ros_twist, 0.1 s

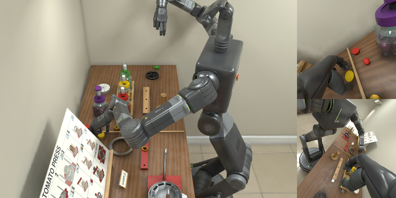R 370 -314 373, 2 0 -100, -29 96 0, 26, tips 15 26 124, 23 67 125, 7 67 125, -10 40 65, -21 39 59. L 511 255 24, 0 0 -100, -88 -48 0, 47, tips 15 -16 124, 24 -78 125, 6 -78 125, -10 -40 66, -22 -39 60. Base. Camera -139 1238 1191, 28 -73 -63, -93 -36 0

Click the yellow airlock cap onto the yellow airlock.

right_twist: {linear: {x: 0.000, y: 0.000, z: 0.000}, angular: {x: 0.00, y: 0.00, z: 0.00}}
right_gripper: {position: 0.027}
right_thumb: {thumb_x: 0.000, thumb_y: 0.000, thumb_z: 0.000}
right_index: {index_x: 0.000, index_y: 0.000, index_z: 0.000}
right_middle: {middle_x: 0.000, middle_y: 0.000, middle_z: 0.000}
right_ring: {ring_x: 0.000, ring_y: 0.000, ring_z: 0.000}
right_little: {little_x: 0.000, little_y: 0.000, little_z: 0.000}
left_twist: {linear: {x: -0.004, y: 0.001, z: -0.025}, angular: {x: 0.00, y: 0.00, z: 0.00}}
left_gripper: {position: 0.047}
left_thumb: {thumb_x: 0.000, thumb_y: 0.000, thumb_z: 0.000}
left_index: {index_x: 0.000, index_y: 0.000, index_z: 0.000}
left_middle: {middle_x: 0.000, middle_y: 0.000, middle_z: 0.000}
left_ring: {ring_x: 0.000, ring_y: 0.000, ring_z: 0.000}
left_little: {little_x: 0.000, little_y: 0.000, little_z: 0.000}
cmd_vel: {linear: {x: 0.000, y: 0.000}, angular: {z: 0.00}}
